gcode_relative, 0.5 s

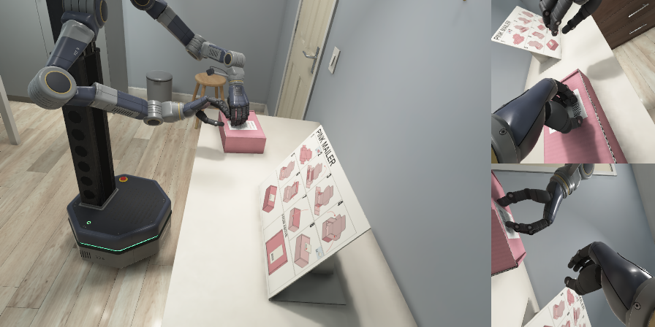R 536 -207 172, 93 -11 -35, 34 62 71, 19, tips 15 30 124, 21 64 126, 4 64 125, -12 63 121, -28 65 109. L 547 -35 88, 1 4 -100, -42 91 3, 30, tips 15 -24 124, 21 -70 125, 4 -69 126, -13 -70 122, -28 -72 110. Base. Camera 681 -1162 660, -4 83 -56, 98 14 15

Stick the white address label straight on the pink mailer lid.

T1 G91 G1 X-0.4 Y0.1 Z0.4 A0.0 B0.0 C0.0 S18.5
T2 G91 G1 X-21.9 Y57.9 Z59.7 A-0.9 B1.7 C0.0 S30.4
T2 M100 (middle) 0.1 1.8 -0.6
